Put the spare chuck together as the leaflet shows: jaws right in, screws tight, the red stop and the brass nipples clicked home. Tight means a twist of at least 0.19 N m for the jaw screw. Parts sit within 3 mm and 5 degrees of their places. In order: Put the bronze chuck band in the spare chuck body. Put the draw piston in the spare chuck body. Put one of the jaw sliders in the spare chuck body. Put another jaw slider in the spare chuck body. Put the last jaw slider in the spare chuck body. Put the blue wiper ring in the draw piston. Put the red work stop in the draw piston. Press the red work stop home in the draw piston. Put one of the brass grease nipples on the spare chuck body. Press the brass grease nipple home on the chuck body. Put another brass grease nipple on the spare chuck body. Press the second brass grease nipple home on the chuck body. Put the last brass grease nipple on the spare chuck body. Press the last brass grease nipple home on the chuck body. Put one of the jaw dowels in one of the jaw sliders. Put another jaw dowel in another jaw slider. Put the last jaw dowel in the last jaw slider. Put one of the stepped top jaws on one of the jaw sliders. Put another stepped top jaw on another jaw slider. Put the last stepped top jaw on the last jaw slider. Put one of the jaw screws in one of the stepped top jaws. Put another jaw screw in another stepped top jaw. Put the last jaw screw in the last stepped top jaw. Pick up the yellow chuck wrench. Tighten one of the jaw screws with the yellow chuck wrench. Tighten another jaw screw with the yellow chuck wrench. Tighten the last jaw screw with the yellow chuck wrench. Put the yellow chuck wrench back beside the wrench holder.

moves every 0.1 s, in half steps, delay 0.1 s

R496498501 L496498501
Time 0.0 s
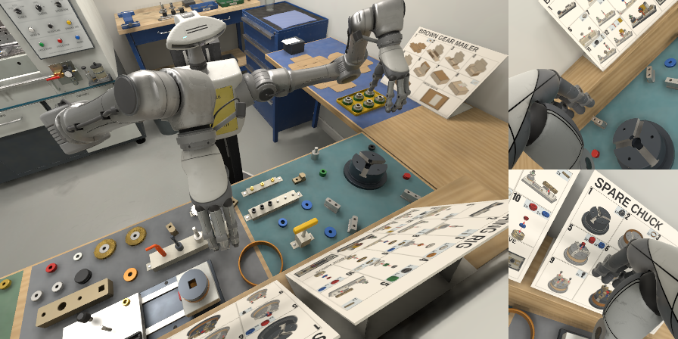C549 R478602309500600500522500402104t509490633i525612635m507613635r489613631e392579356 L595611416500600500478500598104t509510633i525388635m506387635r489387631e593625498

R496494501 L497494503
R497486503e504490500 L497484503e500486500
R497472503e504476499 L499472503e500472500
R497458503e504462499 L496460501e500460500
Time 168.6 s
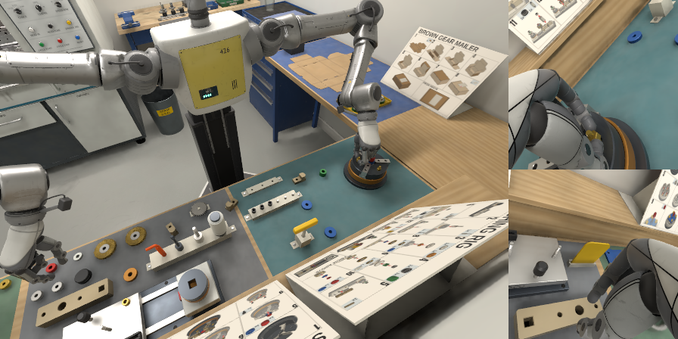C549 R366642299501600500471500404010t516533635i517571636m507547581r489543571e324553385 L587665398500600495495505600002t518461621i519434623m507452570r489455562e602580505

hold
hold
hold
hold
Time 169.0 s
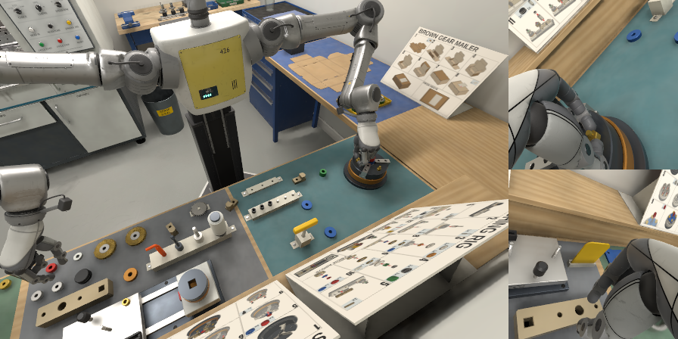C549 R366643299501600500471500404010t516533635i517571636m507547581r489543571e324553385 L587666398500600495495505600002t518461621i519434623m507452570r489455562e602580505

Lt500499500i500501500
Lt500501500i500499500
hold
Lt500501500i500499500
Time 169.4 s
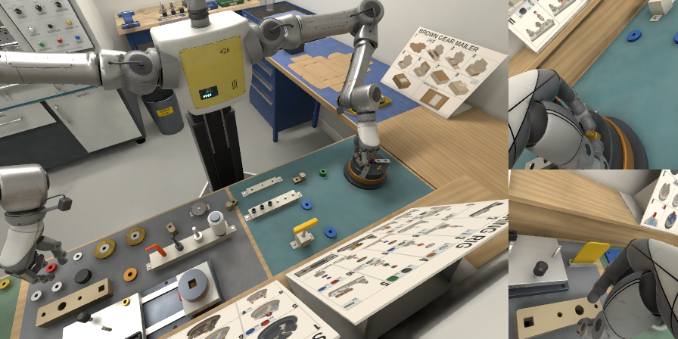C549 R366643299501600500471500404010t516533635i517571636m507547581r489543571e324553385 L587666398500600495495505600003t518462622i518433623m507452570r489455562e602580505

Lt500501500
hold
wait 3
L501496502
L503492501502500499500
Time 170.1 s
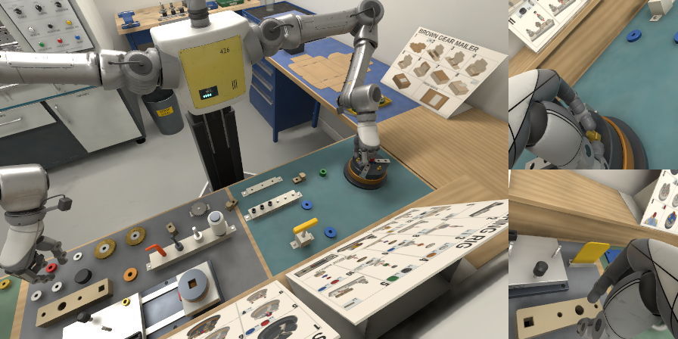C549 R366642299501600500471500404010t516533635i517571636m507547581r489543571e324553385 L587666398500600495495505600005t517463622i518432623m507452570r489455562e602580505

L502488499506500500500t500502500m500501504r500501503
L502488499508500499500t500503500m500500506r500501506
L502488499506500500500m500500507r500501506
L503490501t500502501i500500501m500500506r500501505
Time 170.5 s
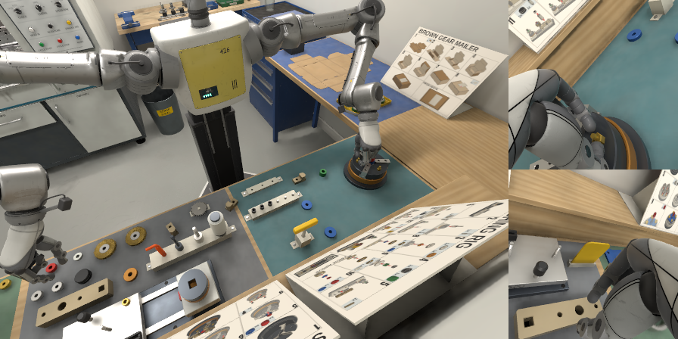C549 R366642299501600500471500404010t516533635i517571636m507547581r489543571e324553385 L588665398500600498495502600006t517465621i518432623m507453573r489456565e602578503

L501494502502500499500m500500502
Lm500500502r500500502
Lt500499500i500502500m500500502
Lt501495500i500505500r500500501
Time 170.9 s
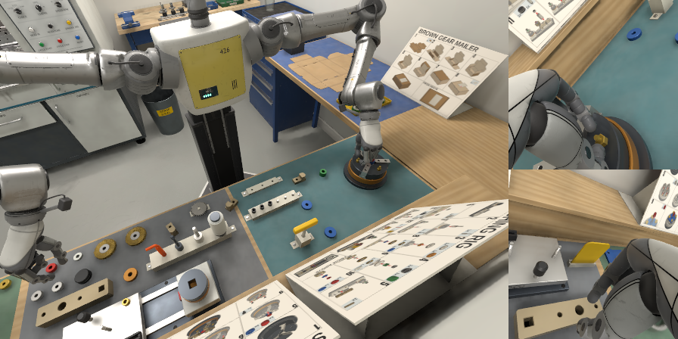C549 R366642299501600500471500404010t516533635i517571636m507547581r489543571e324553385 L588663398500600500495500600008t517466622i518432624m507453578r489457570e602577502

Li500505500
Lt501495500i501505500
Lt501495500i501506500
Lt501495500i501506500
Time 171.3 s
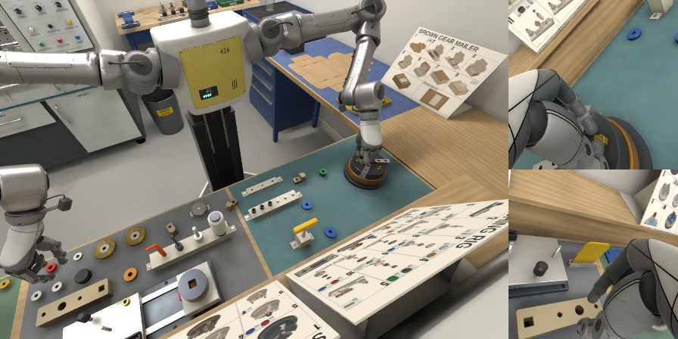C549 R366643299501600500471500404010t516533635i517571636m507547581r489543571e324553385 L588663398500600500495500600000t518462622i519437624m507453580r489457571e602577502

Lt501495500i500501500
Lt500498499i500503498
Lt500495498i501507496m500500498r500500498
Lt501493497i502510495m500500496r500500497
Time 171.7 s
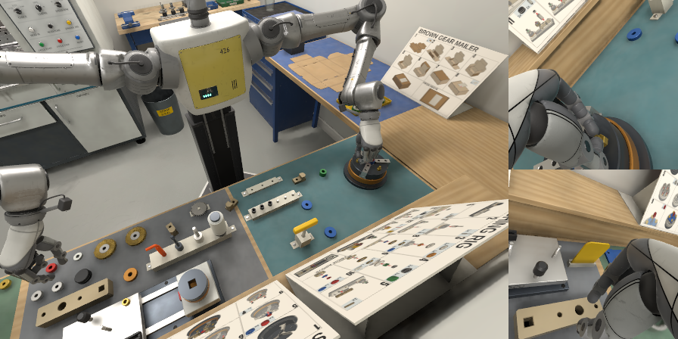C549 R366643299501600500471500404010t516533635i517571636m507547581r489543571e324553385 L588663398500600500495500600000t518458623i519439625m507453580r489457571e602577502

L501500502t500493497i501508496r500500497
L499506503t500492497m500500497r500500497
L499514503t500495498i500505498m500500497r500500497
L499524503t500496499i501504499m500500497r500500497
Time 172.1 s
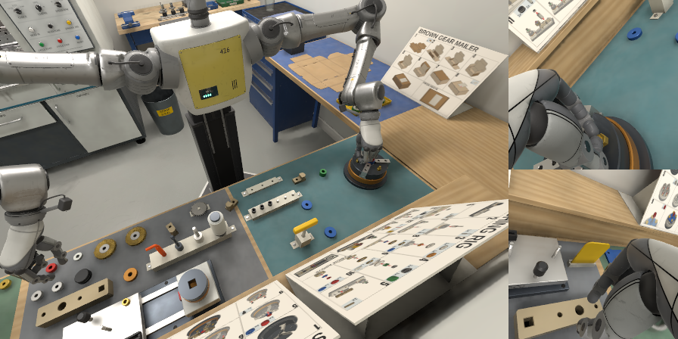C549 R366642299501600500471500404010t516533635i517571636m507547581r489543571e324553385 L588664398500600500495500600000t518458622i519442623m507453576r489457568e602577502

L500534504t500495498m500500497r500500497
L500540506t501494499i501505499m500500497r500499497
L498544507t501492499i501506499m500500497r500499497
L498544507t501492499m500500497
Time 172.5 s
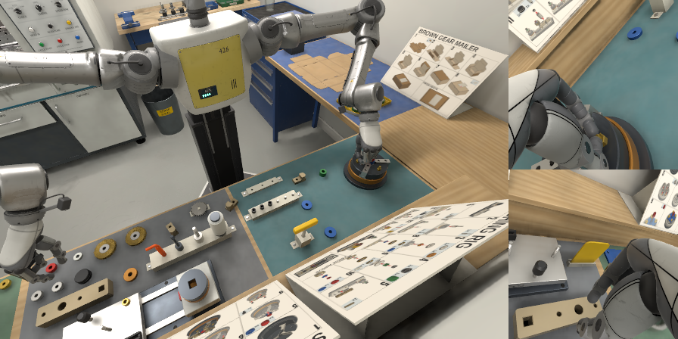C549 R365642299501600500471500404010t516533635i517571636m507547581r489543571e324553385 L588665397501600499495501600000t518459620i520442621m507453572r489456564e603579502

Lt501492500m500499497r500499498
Lt501491500
L498542507t501491500r500498499
L498536507
L498528507
L498514507
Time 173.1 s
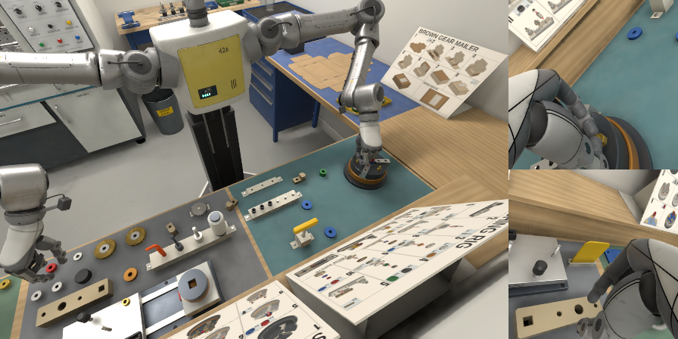C549 R365643299501600500471500404010t516533635i517571636m507547581r489543571e324553384 L588665397500600499495501600000t518459619i520442620m507452568r489454560e603579502

L498500507
L498494505
L498490505t501492498i501507498
L497488503t501492498
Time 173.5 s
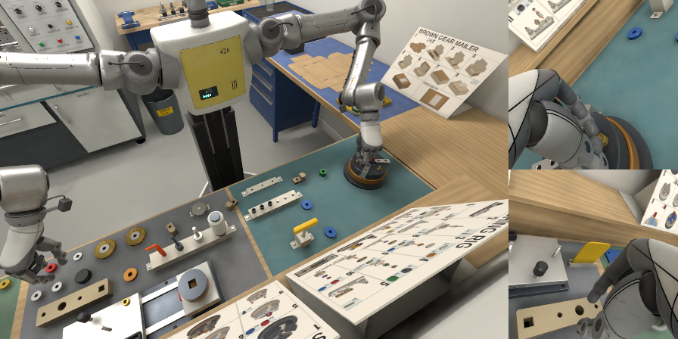C549 R366643299501600500471500404010t516533635i517571636m507547581r489543571e324553385 L588664397500600500495500600000t518458622i520442623m507452568r489453560e602577502

L497488503t500493498i501509496
Lt500494497i501508496
hold
hold
